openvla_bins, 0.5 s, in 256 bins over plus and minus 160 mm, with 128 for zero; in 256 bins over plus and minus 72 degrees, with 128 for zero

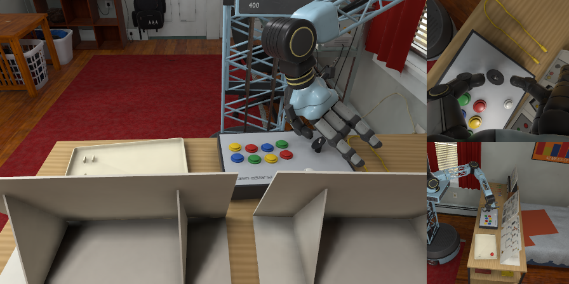R 265 -5 771, 42 71 56, 55 29 -78, 48, tips 0 -37 158, 30 124 157, 0 34 160, -30 122 159. Camera 537, 0 -81 -59

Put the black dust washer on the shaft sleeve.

129 127 127 136 163 133 81 128 128 128 128 128 128 128 128 128 128 128 128
